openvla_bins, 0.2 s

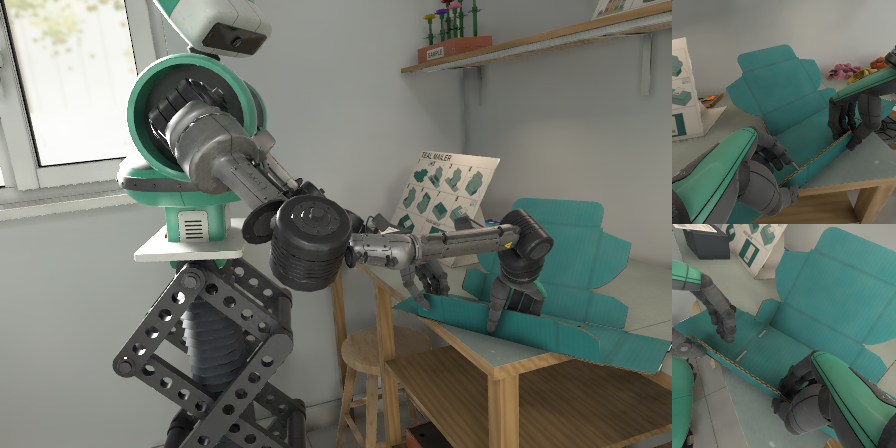R 284 180 868, -23 93 30, 59 -11 80, 0, tips 19 38 122, 20 51 122, 5 52 124, -12 51 120, -27 54 109. L 192 146 958, 42 90 -14, -84 32 -45, 27, tips 15 -26 124, 22 -67 125, 4 -67 125, -12 -68 122, -27 -70 109. Base. Camera 422, -9 -97 -23

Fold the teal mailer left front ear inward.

128 128 128 128 128 128 0 128 128 128 128 128 128 128 128 128 128 128 128 128 128 128 146 122 137 127 126 129 70 128 128 128 128 128 128 128 128 128 128 128 128 128 128 128 128 128 128
